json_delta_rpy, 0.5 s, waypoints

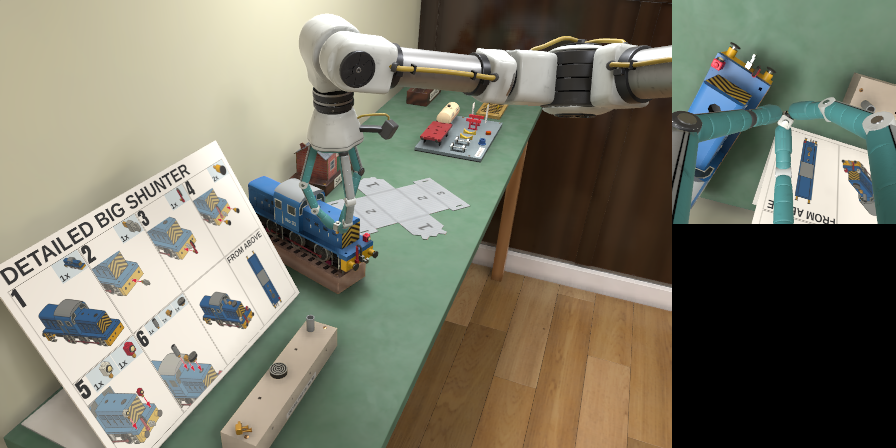R 618 -252 174, -2 -7 -100, 21 97 -7, 9, tips 0 -9 200, 11 5 200, -10 5 200. Base. Camera 241 507 676, 39 -77 -51, -89 -45 1

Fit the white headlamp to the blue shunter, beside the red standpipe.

{"arm": {"position": {"x": 1.8, "y": -37.1, "z": -52.7}, "rotation": {"roll": -0.4, "pitch": -0.1, "yaw": -3.2}, "grip": 0.00, "thumb": {"thumb_x": 0.0, "thumb_y": 0.5, "thumb_z": -0.1}, "index": {"index_x": -8.6, "index_y": -1.6, "index_z": -2.0}, "middle": {"middle_x": 9.7, "middle_y": -2.0, "middle_z": -2.8}}, "base": {"forward": -0.2, "left": 0.1, "turn_left": 0.0}}
